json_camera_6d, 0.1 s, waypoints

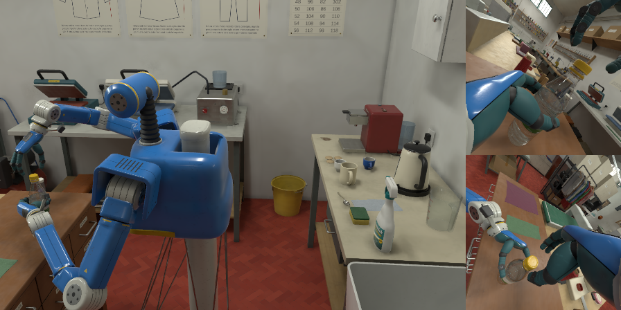R -747 51 1524, 0 92 40, -66 30 -69, 58, tips 15 10 124, 21 83 125, 4 84 125. L -747 175 1577, 3 -23 97, 100 1 -3, 60, tips 15 -9 125, 21 -82 125, 4 -86 125. Base. Camera 896, 0 -92 -40
{"right": {"position": [-0.747, 0.051, 1.524], "rotation": [0.753, 0.261, -0.604, -0.658, 0.301, -0.691], "gripper": 0.058, "thumb": [0.015, 0.010, 0.124], "index": [0.021, 0.083, 0.125], "middle": [0.004, 0.084, 0.125]}, "left": {"position": [-0.747, 0.175, 1.577], "rotation": [0.002, -0.973, -0.231, 1.000, 0.009, -0.027], "gripper": 0.060, "thumb": [0.015, -0.009, 0.125], "index": [0.021, -0.082, 0.125], "middle": [0.004, -0.086, 0.125]}, "base": [0.000, 0.000, 0.000]}

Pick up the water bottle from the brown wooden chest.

{"right": {"position": [-0.747, 0.051, 1.524], "rotation": [0.751, 0.264, -0.605, -0.660, 0.298, -0.690], "gripper": 0.058, "thumb": [0.015, 0.010, 0.124], "index": [0.021, 0.083, 0.125], "middle": [0.004, 0.084, 0.125]}, "left": {"position": [-0.746, 0.174, 1.576], "rotation": [-0.002, -0.974, -0.227, 1.000, 0.002, -0.018], "gripper": 0.040, "thumb": [0.017, -0.038, 0.120], "index": [0.020, -0.062, 0.122], "middle": [0.004, -0.073, 0.123]}, "base": [0.000, 0.000, 0.000]}
